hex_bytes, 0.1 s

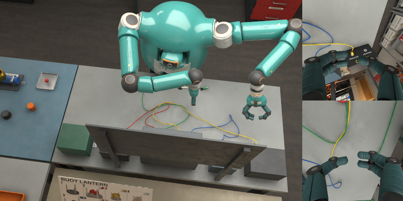R 217 1384 700, 9 100 4, 5 -4 100, 20, tips 0 -19 130, 12 18 130, -12 18 130. L 517 1328 551, 18 84 -50, 91 -34 -25, 20, tips 0 19 130, 12 -18 131, -12 -18 131. Base. Camera 1469, -1 90 44, 100 1 0

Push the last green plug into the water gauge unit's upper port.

7D680F8017D781B7DAD79800800800800800800800800800800800800800800800D61800800800800800800800800800800800800
